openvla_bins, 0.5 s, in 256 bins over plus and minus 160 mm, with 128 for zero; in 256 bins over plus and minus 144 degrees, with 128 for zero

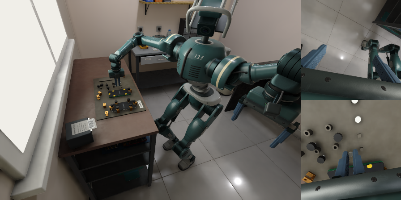R -253 -122 1115, -4 78 62, 95 -17 28, 11. L 315 89 440, -4 78 62, -54 -54 64, 110. Base. Camera 649, 4 -78 -62

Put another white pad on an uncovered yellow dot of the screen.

96 172 70 128 128 128 19 128 128 128 128 128 128 255 128 128 128
